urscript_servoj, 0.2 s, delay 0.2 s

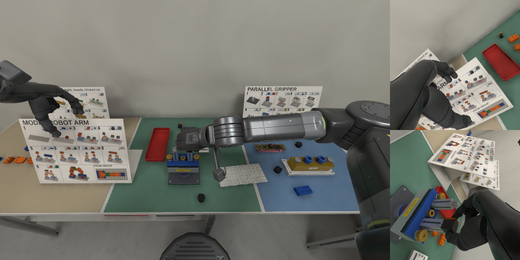R joints 90 32 -96 124 52 -51 8, 396 24 1053, 51 -1 -86, 3 100 0, 12, tips 14 28 125, 15 65 126, 6 45 63, -10 43 56, -22 42 51. L joints 69 82 -34 124 84 -92 38, 366 360 1215, 0 0 -100, -100 0 0, 76, tips 15 -1 124, 24 -92 125, 6 -92 125, -10 -40 66, -22 -39 59. Torso joints 377. Base. Head 0 45. Camera 73 2 1472, 71 0 -71, 0 -100 0
servoj([1.5684, 0.5647, -1.6693, 2.1710, 0.9001, -0.8922, 0.1337]) # right
rq_move(224) # right
set_thumb([0.014, 0.028, 0.125]) # right
set_index([0.015, 0.065, 0.126]) # right
set_middle([0.006, 0.045, 0.063]) # right
set_ring([-0.010, 0.043, 0.056]) # right
set_little([-0.022, 0.042, 0.051]) # right
servoj([1.2040, 1.4381, -0.5932, 2.1728, 1.4625, -1.6072, 0.6709]) # left
rq_move(53) # left
set_thumb([0.015, -0.001, 0.124]) # left
set_index([0.024, -0.092, 0.125]) # left
set_middle([0.006, -0.092, 0.125]) # left
set_ring([-0.010, -0.040, 0.066]) # left
set_little([-0.022, -0.039, 0.059]) # left
set_torso([0.377])
set_base([0.000, 0.000, 0.0000])
set_head([0.0009, 0.7844])

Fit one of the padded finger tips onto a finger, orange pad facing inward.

rq_move(200) # right
set_thumb([0.015, 0.021, 0.125]) # right
set_index([0.015, 0.072, 0.126]) # right
set_middle([0.006, 0.043, 0.068]) # right
set_ring([-0.010, 0.042, 0.059]) # right
set_little([-0.022, 0.041, 0.054]) # right
rq_move(52) # left
set_thumb([0.015, 0.000, 0.124]) # left
set_index([0.024, -0.093, 0.125]) # left
set_ring([-0.010, -0.040, 0.065]) # left
set_little([-0.021, -0.039, 0.059]) # left
set_base([0.000, 0.000, -0.0001])
set_head([-0.0004, 0.7844])
